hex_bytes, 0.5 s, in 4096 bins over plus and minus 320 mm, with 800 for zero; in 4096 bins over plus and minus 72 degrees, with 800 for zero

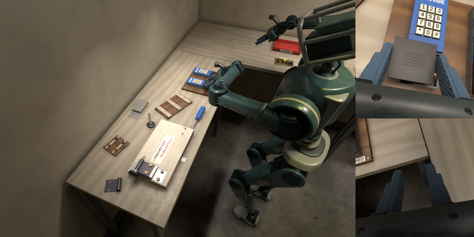R 503 687 1285, -61 72 33, 47 -1 89, 31. L 178 827 1053, -65 70 29, 40 0 92, 59. Base. Camera 894, -1 74 68, 100 1 0

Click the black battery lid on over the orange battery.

800800800800800800B8F7EC84E8097FA7FB7F389A800800800
